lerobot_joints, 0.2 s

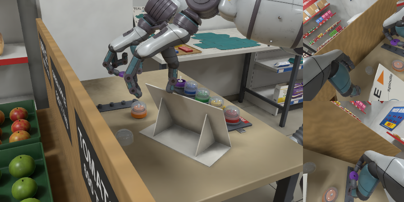R joints 143 34 -103 83 67 -74 73, 946 -167 144, 4 -2 -100, 94 -33 5, 16, tips 24 32 134, 26 81 135, 9 56 78. L joints 140 30 -93 76 80 -67 36, 947 78 192, -1 2 -100, -97 24 1, 66, tips 21 -15 153, 30 -101 154, 6 -101 154. Torso joints 298. Base. Camera 1241 702 477, -38 -82 -43, -91 41 1
{"right_j1.pos": 142.9, "right_j2.pos": 33.6, "right_j3.pos": -103.3, "right_j4.pos": 83.0, "right_j5.pos": 67.2, "right_j6.pos": -74.4, "right_j7.pos": 72.5, "right_grip.pos": 13, "right_thumb_x.pos": 24.0, "right_thumb_y.pos": 32.4, "right_thumb_z.pos": 133.8, "right_index_x.pos": 25.8, "right_index_y.pos": 81.3, "right_index_z.pos": 135.3, "right_middle_x.pos": 9.1, "right_middle_y.pos": 55.8, "right_middle_z.pos": 78.5, "left_j1.pos": 140.3, "left_j2.pos": 29.5, "left_j3.pos": -93.4, "left_j4.pos": 75.9, "left_j5.pos": 80.4, "left_j6.pos": -67.2, "left_j7.pos": 35.5, "left_grip.pos": 55, "left_thumb_x.pos": 21.0, "left_thumb_y.pos": -14.8, "left_thumb_z.pos": 153.3, "left_index_x.pos": 29.8, "left_index_y.pos": -100.8, "left_index_z.pos": 154.3, "left_middle_x.pos": 5.8, "left_middle_y.pos": -101.2, "left_middle_z.pos": 154.5, "t1.pos": 298.0, "forward.pos": 0.0, "left.pos": 0.0, "turn_left.pos": 0.0}

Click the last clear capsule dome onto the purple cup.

{"right_j1.pos": 143.7, "right_j2.pos": 41.3, "right_j3.pos": -102.6, "right_j4.pos": 90.6, "right_j5.pos": 67.9, "right_j6.pos": -72.3, "right_j7.pos": 67.5, "right_grip.pos": 0, "right_thumb_x.pos": 25.3, "right_thumb_y.pos": 45.3, "right_thumb_z.pos": 128.5, "right_index_x.pos": 27.8, "right_index_y.pos": 68.3, "right_index_z.pos": 130.1, "right_middle_x.pos": 9.1, "right_middle_y.pos": 55.8, "right_middle_z.pos": 78.4, "left_j1.pos": 138.0, "left_j2.pos": 24.5, "left_j3.pos": -94.8, "left_j4.pos": 70.0, "left_j5.pos": 78.2, "left_j6.pos": -64.2, "left_j7.pos": 38.0, "left_grip.pos": 55, "left_thumb_x.pos": 21.1, "left_thumb_y.pos": -14.5, "left_thumb_z.pos": 153.3, "left_index_x.pos": 29.8, "left_index_y.pos": -101.0, "left_index_z.pos": 154.4, "left_middle_x.pos": 5.8, "left_middle_y.pos": -101.3, "left_middle_z.pos": 154.5, "t1.pos": 298.7, "forward.pos": -0.1, "left.pos": 0.0, "turn_left.pos": 0.0}
